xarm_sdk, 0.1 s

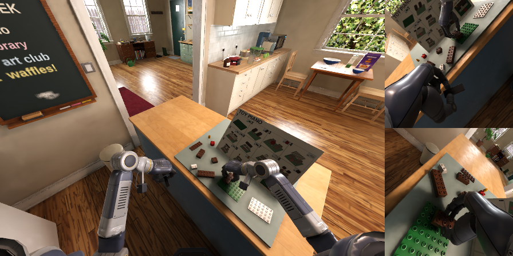R 454 -201 904, 0 0 -100, 73 68 0, 25, tips 14 26 124, 23 66 125, 5 67 125, -10 43 56, -22 42 51. L 413 118 975, 0 0 -100, -46 89 0, 4, tips 18 -33 107, 19 -59 108, 6 -45 63, -10 -43 56, -22 -42 51. Base. Camera 117 -2 1554, 75 -1 -66, -1 -100 0
right.set_servo_cartesian([454.2, -201.2, 904.2, 180.0, 0.3, 132.7])
right.set_gripper_position(222)
right.move_thumb(14.2, 26.3, 123.9)
right.move_index(22.8, 66.3, 124.8)
right.move_middle(4.6, 66.5, 124.5)
right.move_ring(-10.3, 42.9, 56.0)
right.move_little(-22.0, 41.9, 51.0)
left.set_servo_cartesian([413.3, 117.7, 974.6, -179.9, 0.1, -152.9])
left.set_gripper_position(40)
left.move_thumb(17.8, -32.6, 106.8)
left.move_index(18.9, -58.7, 108.2)
left.move_middle(6.3, -45.4, 62.9)
left.move_ring(-9.9, -42.9, 56.0)
left.move_little(-21.7, -41.8, 51.3)
base.move(0.0, 0.0, 0.0)

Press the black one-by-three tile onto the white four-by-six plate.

right.set_servo_cartesian([454.0, -201.1, 902.4, 180.0, 0.3, 132.7])
right.set_gripper_position(93)
right.move_thumb(18.9, 65.3, 106.8)
right.move_index(20.7, 45.6, 116.9)
right.move_middle(4.8, 48.4, 116.5)
right.move_ring(-10.6, 42.4, 55.6)
right.move_little(-21.3, 41.1, 51.5)
left.set_servo_cartesian([413.4, 117.7, 974.5, -179.9, 0.1, -152.9])
left.set_gripper_position(0)
left.move_thumb(17.4, -37.5, 103.9)
left.move_index(20.0, -51.2, 103.9)
left.move_middle(6.3, -45.5, 62.9)
left.move_ring(-10.0, -43.0, 55.9)
left.move_little(-21.4, -41.9, 51.4)
